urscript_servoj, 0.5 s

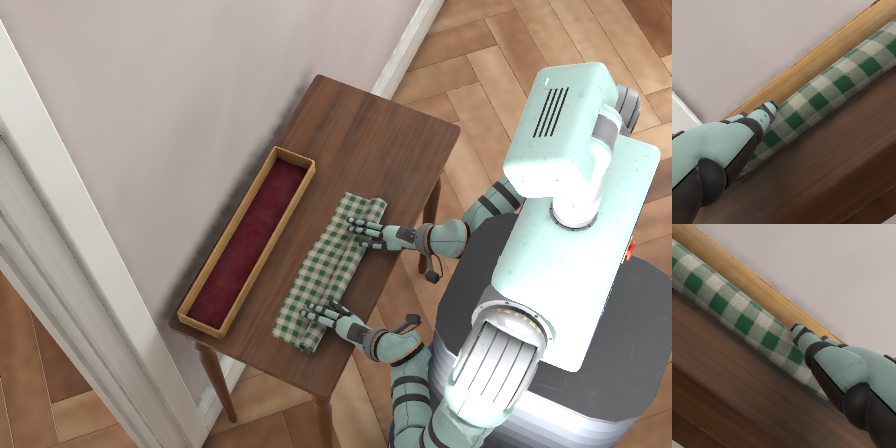R joints 10 28 -66 92 -34 -61 123, 360 -95 -23, 39 17 -90, 92 -6 38, 27, tips 47 87 62, 23 120 81, 4 133 81. L joints 9 28 -64 93 -34 -60 122, 357 100 -22, 39 -17 -91, -92 -8 -38, 25, tips 46 -87 63, 23 -121 81, 4 -129 85. Torso joints 303. Base. Camera 7 743 1797, 23 -42 -88, -90 -44 -2
servoj([0.1805, 0.4947, -1.1437, 1.5971, -0.5958, -1.0562, 2.1550]) # right
rq_move(171) # right
set_thumb([0.047, 0.087, 0.062]) # right
set_index([0.023, 0.120, 0.081]) # right
set_middle([0.004, 0.133, 0.081]) # right
servoj([0.1513, 0.4949, -1.1157, 1.6158, -0.5965, -1.0552, 2.1372]) # left
rq_move(175) # left
set_thumb([0.046, -0.087, 0.063]) # left
set_index([0.023, -0.121, 0.081]) # left
set_middle([0.004, -0.129, 0.085]) # left
set_torso([0.303])
set_base([0.000, 0.000, 0.0000])

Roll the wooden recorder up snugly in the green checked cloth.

servoj([0.3012, 0.4355, -1.1089, 1.4166, -0.5925, -0.9486, 2.1702]) # right
rq_move(181) # right
set_middle([0.002, 0.128, 0.085]) # right
servoj([0.2842, 0.4479, -1.0980, 1.4529, -0.5808, -0.9802, 2.1660]) # left
rq_move(176) # left
set_index([0.023, -0.120, 0.081]) # left
set_middle([0.004, -0.129, 0.086]) # left
set_base([0.000, 0.000, 0.0002])
